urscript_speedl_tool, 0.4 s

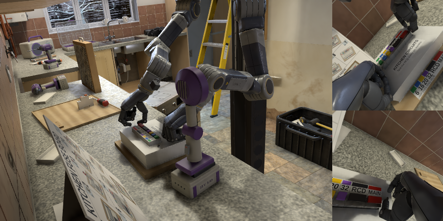R -160 417 917, -1 100 -2, -99 -1 -14, 9, tips 19 29 106, 18 64 108, 6 44 75, -10 40 66, -21 39 60. L -7 432 787, -1 100 0, 99 1 16, 0, tips 18 -40 104, 19 -53 104, 7 -44 70, -10 -41 62, -21 -40 56. Base. Camera 1402, -4 37 93, 99 10 0

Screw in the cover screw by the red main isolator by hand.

speedl(in_tool([-0.003, 0.000, 0.001, 0.02, -0.01, -0.55]), a=5) # right
rq_move(229) # right
set_thumb([-0.003, 0.001, 0.000]) # right
set_index([0.000, 0.000, 0.000]) # right
set_middle([0.000, 0.000, 0.000]) # right
set_ring([0.000, 0.000, 0.000]) # right
set_little([0.000, 0.000, 0.000]) # right
speedl(in_tool([0.000, 0.000, 0.000, 0.00, 0.00, 0.00]), a=5) # left
rq_move(255) # left
set_thumb([0.000, 0.000, 0.000]) # left
set_index([0.000, 0.000, 0.000]) # left
set_middle([0.000, 0.000, 0.000]) # left
set_ring([0.000, 0.000, 0.000]) # left
set_little([0.000, 0.000, 0.000]) # left
set_base([0.000, 0.000, 0.000])
